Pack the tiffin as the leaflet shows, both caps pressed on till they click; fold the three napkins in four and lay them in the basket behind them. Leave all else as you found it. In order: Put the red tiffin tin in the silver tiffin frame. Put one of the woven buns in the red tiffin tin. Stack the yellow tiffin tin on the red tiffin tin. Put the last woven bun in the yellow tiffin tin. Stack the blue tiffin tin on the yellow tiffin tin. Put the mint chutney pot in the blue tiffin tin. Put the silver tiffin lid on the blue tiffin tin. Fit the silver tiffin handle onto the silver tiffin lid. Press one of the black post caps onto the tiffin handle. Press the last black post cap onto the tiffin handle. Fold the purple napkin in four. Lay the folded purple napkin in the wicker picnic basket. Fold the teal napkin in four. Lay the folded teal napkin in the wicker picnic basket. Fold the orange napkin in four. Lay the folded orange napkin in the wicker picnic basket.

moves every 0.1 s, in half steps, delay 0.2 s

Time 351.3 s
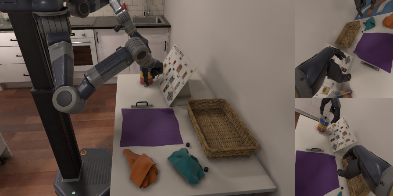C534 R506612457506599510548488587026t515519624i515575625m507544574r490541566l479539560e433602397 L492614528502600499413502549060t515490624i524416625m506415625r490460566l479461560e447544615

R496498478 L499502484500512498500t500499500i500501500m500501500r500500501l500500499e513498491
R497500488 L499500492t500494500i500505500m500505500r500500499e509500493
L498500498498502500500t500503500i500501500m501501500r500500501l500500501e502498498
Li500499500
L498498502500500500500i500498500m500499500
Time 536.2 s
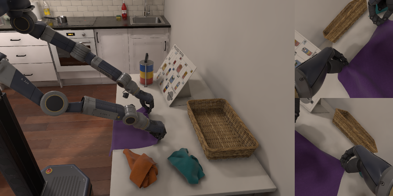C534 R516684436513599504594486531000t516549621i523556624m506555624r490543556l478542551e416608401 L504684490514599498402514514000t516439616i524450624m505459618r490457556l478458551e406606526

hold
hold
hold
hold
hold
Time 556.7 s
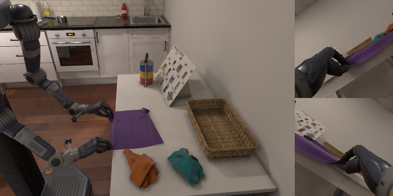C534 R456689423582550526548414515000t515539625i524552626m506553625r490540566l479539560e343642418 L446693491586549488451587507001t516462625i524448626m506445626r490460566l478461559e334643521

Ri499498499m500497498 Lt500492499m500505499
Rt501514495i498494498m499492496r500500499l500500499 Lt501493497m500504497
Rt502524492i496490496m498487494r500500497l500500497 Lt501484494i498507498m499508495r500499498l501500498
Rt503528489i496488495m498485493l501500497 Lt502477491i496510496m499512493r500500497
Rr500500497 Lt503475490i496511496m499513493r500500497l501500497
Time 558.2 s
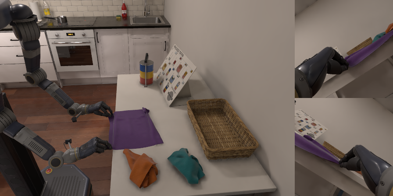C534 R456689423582550526548414515000t514542626i524548625m506549627r490541557l478541552e343642418 L446693491586549488451587507000t514460625i524452625m503451626r490459557l479460552e334643521

Rr500502499 Lr499499499
Lr500498499
hold
L498496500500500502500
R498492500 L500492500
R498482500500500502500 L500484502
R496470502500498504500 L502468504502500502500
R496460504500498504500 L504456504502500504500
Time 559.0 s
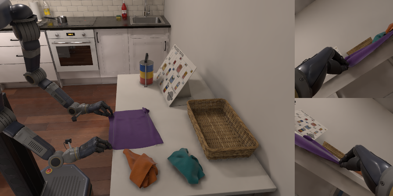C534 R456688423582551526548414515000t514542626i524548625m506549627r490543556l478542551e342642419 L446692492586550488450586507000t514460625i524452625m503452626r490457556l478459551e333642522

R496450504498500504500 L503448506500500504500
R498444504498500504500 L505444507502500504500
R500444504498500504500 L505440507501500506500
R504444504497500506500 L508440505501500506500
R506444505499500506500 L508442505500500504500
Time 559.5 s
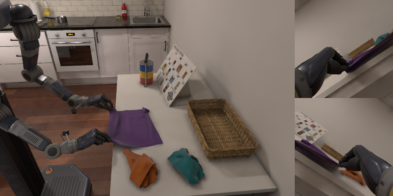C534 R455675424580554526552416517000t514542626i524548625m506549627r490543556l478542551e336639423 L448679493583554488447584508000t514460625i524452625m503452626r490457556l478459551e327640525

R506444505500500504500 L508440505500500504500
R508444505498500504500 L508440505501500506500
R508444505498500504500 L508440505501500506500
R508444503500500504500 L508442505500500504500
R506444503499500506500 L510442505500500504500
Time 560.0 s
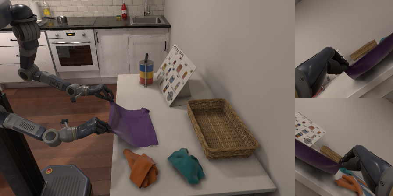C534 R458661425577559525556419518000t514542626i524548625m506549627r490543556l478542551e332638422 L450663495580559488442581509000t514460625i524452625m503452626r490457556l478459551e322638526

R506442503497500506500 L508440505502500504500
R504442504498500504500 L506438505502500504500
R502442504500500504500 L504440502501500506500
R500442502500500504500 L502440502501500506500
R496444502498500504500 L500440502500500504500
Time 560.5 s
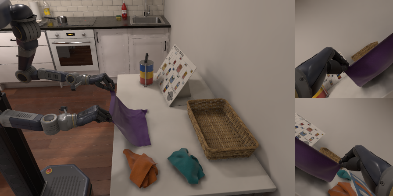C534 R459645426574563524560422520000t514542626i524548625m506549627r490543556l478542551e331639417 L452647496577563489438578509000t514460625i524452625m503452626r490457556l478459551e321638521

R494444501498500504500 L496440502500500504500e509508463
R494444501500500504500 L494440501502500504500e511508465
R492444499500500504500 L492440501502500504500e516506477
R488444499500500504500 L488442499500500504500e517506487
R488444499500500504500 L488442499500500504500
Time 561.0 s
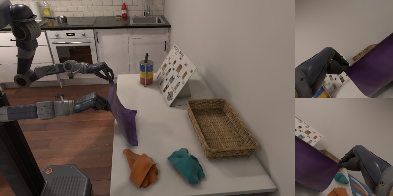C534 R459630427571566523563425520000t515542626i524548625m506549627r490543556l478542551e334640416 L452631497574566489434575510000t514460625i524452625m503452626r490457556l478459551e323641511

R488444499500500504500 L488442499
R488444499 L486440499500500504500
R488446499498500504500 L486440499502500504500
R486448501 L486444499502500504500
R488452499500500504500 L488450499
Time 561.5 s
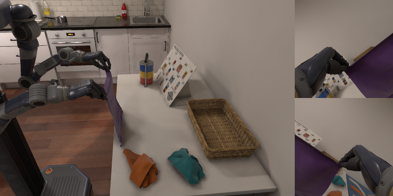C534 R456615427569569523565427521000t515542626i524548625m506549627r490543556l478542551e340642414 L449616497571569489431572510000t514460625i524452625m503452626r490457556l478459551e330643509

R490458499 L490458499500500502500
R492472499 L492470499500500502500
R494484501 L494482499
L496490502
R496496500
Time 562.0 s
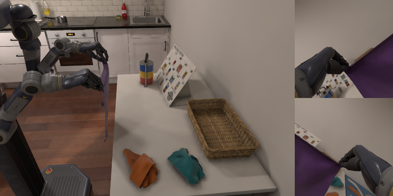C534 R454605427567571522567429521000t515542626i524548625m506549627r490543556l478542551e351645405 L447605496570571490430570510000t514460625i524452625m503452626r490457556l478459551e341645508

hold
hold
hold
hold
hold
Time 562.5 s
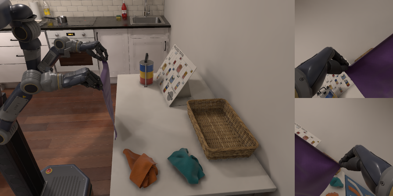C534 R453604427567570522567429521000t515542626i524548625m506549627r490543556l478542551e351645404 L447604497570571490430570510000t514460625i524452625m503452626r490457556l478459551e343645507

hold
hold
hold
hold
hold
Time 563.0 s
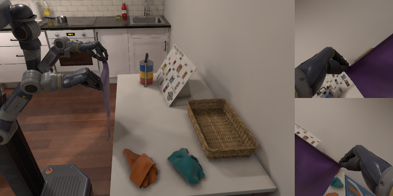C534 R453604427567570522567429521000t515542626i524548625m506549627r490543556l478542551e351645404 L447604497570571490430570510000t514460625i524452625m503452626r490457556l478459551e343645507

hold
hold
hold
hold
hold
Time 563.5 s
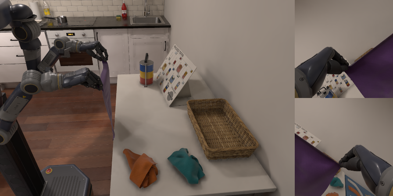C534 R453604427567570522567429521000t515542626i524548625m506549627r490543556l478542551e351645404 L447604497570571490430570510000t514460625i524452625m503452626r490457556l478459551e343645507

hold
hold
hold
hold
hold
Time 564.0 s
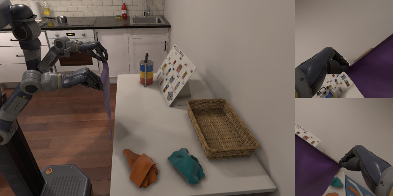C534 R453604427567570522567429521000t515542626i524548625m506549627r490543556l478542551e351645404 L447604497570571490430570510000t514460625i524452625m503452626r490457556l478459551e343645507

hold
hold
hold
hold
hold
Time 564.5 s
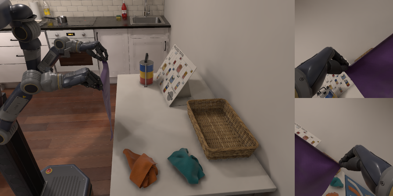C534 R453604427567570522567429521000t515542626i524548625m506549627r490543556l478542551e351645404 L447604497570571490430570510000t514460625i524452625m503452626r490457556l478459551e343645507

hold
hold
hold
hold
hold
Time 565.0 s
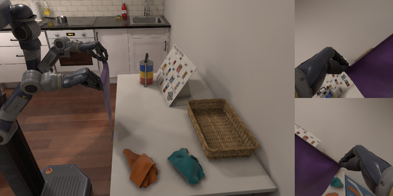C534 R453604427567570522567429521000t515542626i524548625m506549627r490543556l478542551e351645404 L447604497570571490430570510000t514460625i524452625m503452626r490457556l478459551e343645507

R496502500 L496502500
R494504499 L494506499
R490510499e481498506 L490510499
R486516499e469496513 L486514499
R482520500498500500500e460490525 L482520498
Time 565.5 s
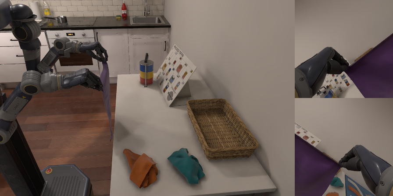C534 R453605426568570522567429521000t515542626i524548625m506549627r490543556l478542551e350645405 L446605497570571490430570510000t514460625i524452625m503452626r490457556l478459551e341645508

R482522498e455486530 L480524498
R482524500e453484530 L482526498
R484526499e455484528 L484526497
R486528499e458482522 L488526497
R490530499e462482517 L490528499500498500500m502510494
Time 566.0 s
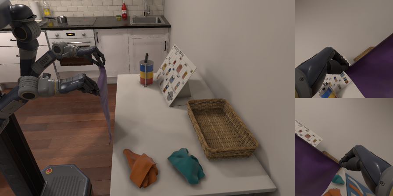C534 R449611426567571521567429522000t515542626i524548625m506549627r490543556l478542551e339642412 L442612496570571490430570510000t514460625i524452625m503452626r490457556l478459551e329643509

R494530497e471486513 L494528499
R496528498e479488510 L496528500
R500528500e484492505 L500530500
R506528501500500502500e490494501 L504530500
R512524501e502500498 L512524501
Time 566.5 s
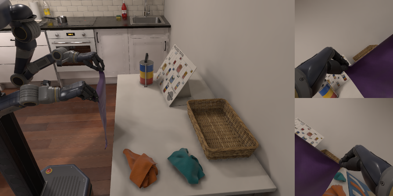C534 R447620426567571521567429522000t515542626i524548625m506549627r490543556l478542551e329638417 L441620496570571490430570510000t515460625i524452625m504451626r490457556l478459551e320639510

R518520502 L518520500
R524514502 L524514500
R528506500 L528506502
R528502500 L528502502
R528502502 L528502502
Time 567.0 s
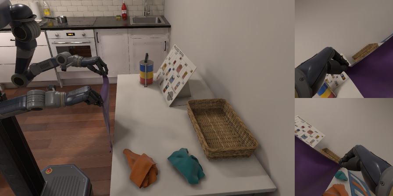C534 R451625427567571521568430522000t515542626i524548625m506549627r490543556l478542551e331639415 L445625496570571490430570510000t515460625i524452625m504451626r490457556l478459551e321640510

R528500502 L528500502
R526500502 L528500502
R526504502 L526502502
R526504502 L526504502
R526506502 L526506502
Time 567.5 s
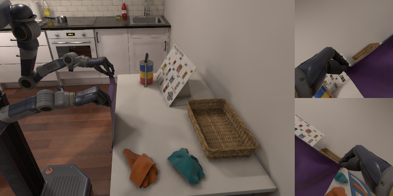C534 R461626427567571521568430522000t515542626i524548625m506549627r490543556l478542551e340643411 L454626497570571490430570510000t515460625i524452625m504451626r490457556l478459551e330643509

R526506502 L526506502
R526508502 L526508502
R526508502 L526510502
R526510502 L526510504
R526510502 L526510504
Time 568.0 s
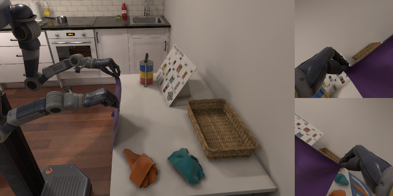C534 R469628428567571521568430522000t515542626i524548625m506549627r490543556l478542551e348645406 L462628498570571490430570510000t515460625i524452625m504451626r490457556l478459551e338644508

R524510502 L524510502
R524510502 L524508502
R522508502500500498500 L522508502
R518508502 L520508502
R512504501 L512506501
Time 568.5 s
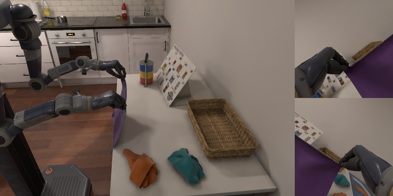C534 R476631429567571521568430522000t515542626i524548625m506549627r490543556l478542551e354645402 L469631498570571490430570510000t515460625i524452625m504451626r490457556l478459551e344645507

R506502501 L506502501
hold
hold
R498498500
hold
hold
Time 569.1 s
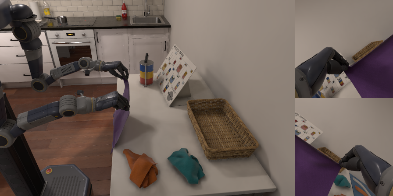C534 R479632429567571521567429522000t515542626i524548625m506549627r490543556l478542551e357645401 L472632499570571490430570510000t515460625i524452625m504451626r490457556l478459551e347645507

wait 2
R500500500 L500500500
R506502501 L506502501
R512504501 L512504503
R518506502 L518504504
R524506502 L524506502500502498500
R526508502 L526508502
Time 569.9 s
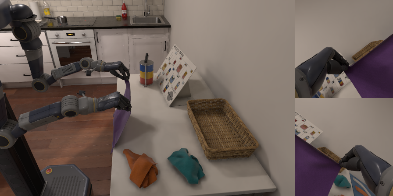C534 R481633429567571522568430522000t515542626i524548625m506549627r490543556l478542551e359645400 L474633499570571490430570510000t515460625i524452625m504451626r490457556l478459551e349645507

R526512502 L526512502
R522516502 L524516502
R518520502 L520520502
R514524501 L514522503
R512524501 L512524503
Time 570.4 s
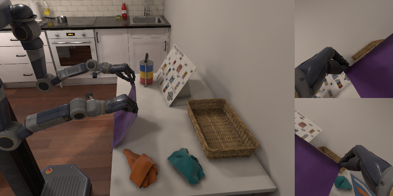C534 R489637430567571522568430522000t515542626i524548625m506549627r490543556l478542551e365645397 L482637499570571490430571510000t515460625i524452625m504451626r490457556l478459551e355645506

R512526501 L512526501
R512528501 L512528501
R512528499 L510528501
R508528499 L508528501
R504528500 L504530500
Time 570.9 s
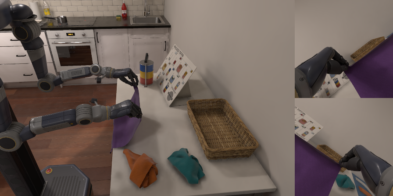C534 R493645430567571522567430522000t515542626i524548625m506549627r490543556l478542551e367645395 L486645500570571490430571510000t515460625i524452625m504451626r490457556l478459551e357645507

R500528500 L502530500
R500530500 L498530500
R498532500 L498530502
R498530500 L498530500
R494528499 L494528499
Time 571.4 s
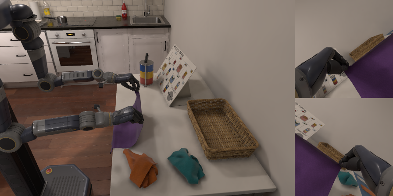C534 R494653430567571522567429522000t515542626i524548625m506549627r490543556l478542551e368644394 L487653500570571490430571510000t515460625i524452625m504451626r490457556l478459551e357645507

R488528499500500502500 L488528499500500502500
R480524498 L482524498
R476520500500500502500 L476520498500500502500
R474518498498500502500e482502496 L474518498
R474520498498500504500 L474518498502500502500
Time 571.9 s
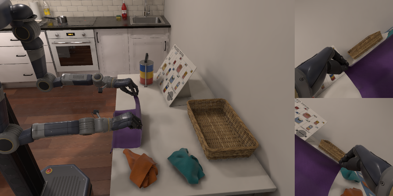C534 R491661430567572521568430522000t515542626i524548625m506549627r490543556l478542551e366644392 L485661500569571490429570510000t515460625i524452625m504451626r490457556l478459551e354645508

R474520496 L474518498502500504500
R472518498500498504500 L474516498500500504500
R472518496 L474518498500500504500
R472518498498500504500 L472518498500500504500
R472516498497500506500 L472516498502500504500
